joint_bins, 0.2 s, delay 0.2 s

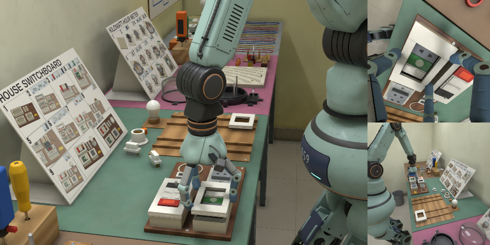R joints -20 30 116 -5 28 48, 391 152 64, -2 0 -100, 92 -40 -1, 84, tips 0 -59 147, 39 25 146, -39 23 146. Torso joints 285. Base. Camera 613 1020 611, -19 -90 -39, -98 22 -3

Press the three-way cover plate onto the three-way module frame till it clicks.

128 129 128 128 127 128 125 128 128 128 128 128 128 128 128 128 128 128 128 128
